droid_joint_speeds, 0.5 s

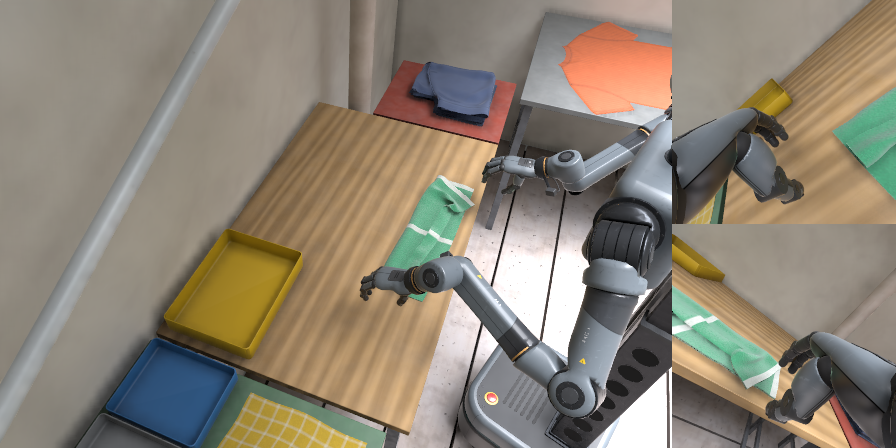R joints 1 71 -56 128 -36 -43 95, 444 -165 95, 40 9 -91, 89 20 41, 54, tips 17 11 124, 27 82 125, 6 82 124, -16 83 121. L joints -21 39 -2 127 13 -62 35, 463 383 103, 10 3 -99, -97 -23 -10, 64, tips 17 -6 123, 27 -87 124, 6 -87 124, -16 -87 121. Torso joints 711. Base. Camera 77 1040 1234, 42 -51 -75, -77 -64 0

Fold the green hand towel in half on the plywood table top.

[0.00, 0.00, 0.00, 0.00, 0.00, 0.00, 0.00, 0.44, 0.000, 0.000, 0.000, 0.000, 0.000, 0.000, 0.000, 0.000, 0.000, 0.000, 0.000, 0.000, 0.08, -0.03, -0.10, -0.01, -0.04, -0.10, 0.05, 0.33, 0.000, 0.000, 0.000, 0.000, 0.000, 0.000, 0.000, 0.000, 0.000, 0.000, 0.000, 0.000, 0.000, 0.000, 0.000, 0.000]
